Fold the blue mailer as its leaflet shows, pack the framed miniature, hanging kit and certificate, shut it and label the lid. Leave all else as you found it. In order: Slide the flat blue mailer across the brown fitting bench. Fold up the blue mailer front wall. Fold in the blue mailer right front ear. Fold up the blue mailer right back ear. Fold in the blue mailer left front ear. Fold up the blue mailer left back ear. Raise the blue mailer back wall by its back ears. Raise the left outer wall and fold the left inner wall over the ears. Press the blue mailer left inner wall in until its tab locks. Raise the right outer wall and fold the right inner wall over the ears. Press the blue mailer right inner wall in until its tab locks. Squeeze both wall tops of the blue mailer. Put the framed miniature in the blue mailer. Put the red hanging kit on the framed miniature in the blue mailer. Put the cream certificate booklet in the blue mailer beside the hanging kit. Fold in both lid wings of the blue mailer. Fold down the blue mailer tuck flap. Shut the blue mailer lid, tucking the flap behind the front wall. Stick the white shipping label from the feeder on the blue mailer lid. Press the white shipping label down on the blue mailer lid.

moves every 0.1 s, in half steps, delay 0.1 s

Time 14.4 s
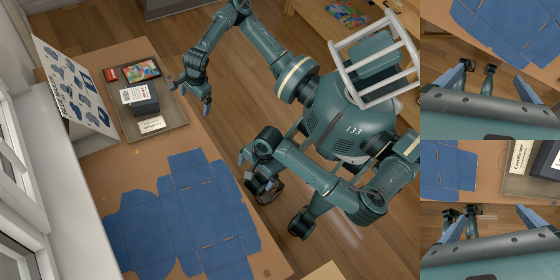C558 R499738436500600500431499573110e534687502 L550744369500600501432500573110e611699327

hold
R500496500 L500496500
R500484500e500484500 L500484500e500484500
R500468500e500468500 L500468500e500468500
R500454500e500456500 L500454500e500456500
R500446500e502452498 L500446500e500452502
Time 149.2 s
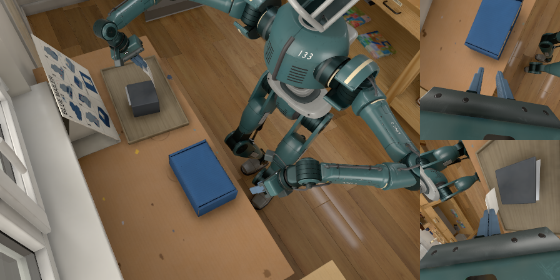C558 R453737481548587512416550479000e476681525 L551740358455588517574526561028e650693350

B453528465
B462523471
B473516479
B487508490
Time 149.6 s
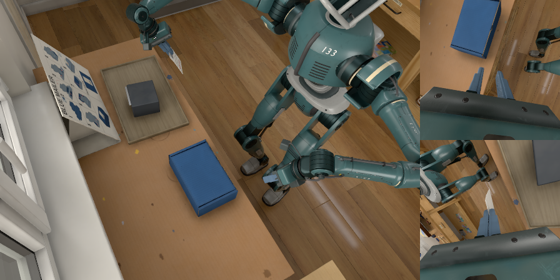C558 R476737499549587507414550487000e504681541 L562740366456587522580526554028e659693349

hold
R496502499
hold
hold
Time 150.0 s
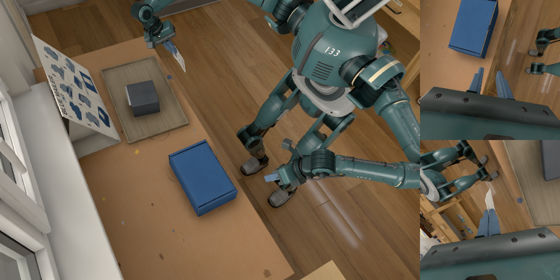C558 R478737500549587507414550488000e509681543 L562740367457588522580526553028e661693349

hold
hold
R512502464501528506500 L483502503500500498500
R526502426503554513500 L466504505503502496500
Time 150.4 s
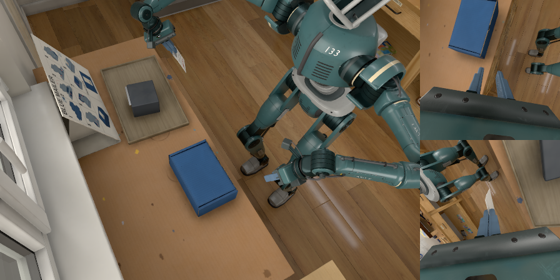C558 R478737500549587507414550488000e509681543 L562740367457587522580526553028e661693349

R531502408505566515500 L456506505503502495500
R531504408503568515500e507486514 L456506503503502495500
R531504410503570515500 L458504506503502495500
R531502410503570513500 L458504506503502495500
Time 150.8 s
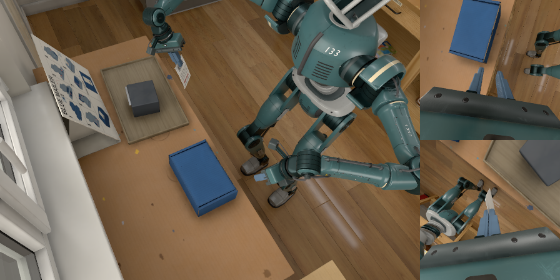C558 R484738483539592490412540526000e510680546 L554741368460588524582522553028e651693348

R529502408502570509500 L458506506503502495500
R530502406500570502500e497482477 L458506506503502496500
R532502406500570500500e496476469 L458506506503502496500
R531500408498570498500e496474462 L458504504503502495500
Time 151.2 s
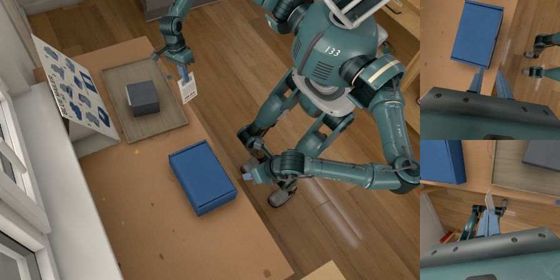C558 R491739461522594474438534571000e510676543 L544742369464589528584518552028e640694348

R531500410494570499500 L458504504503500495500
R529502412488568500500 L458506506503500496500
R528502414480566500500 L458506506503502496500
R527504418472564498500 L458506506503502495500
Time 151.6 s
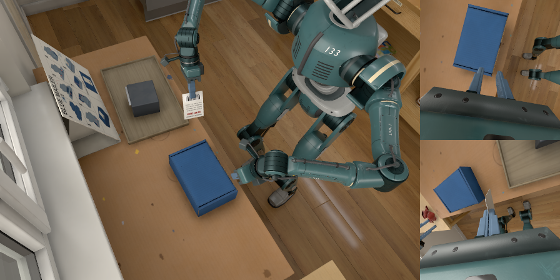C558 R496739444509593464474537589000e509671535 L537743370467590530585514552028e629694349

R523504427471556500500e507464465 L462504504501502494500
R521506437473550501500e507468458 L467504503501502496500
R520506443477546501500e498492459 L471504502
R519510447477542501500e488526461 L473504505502500498500
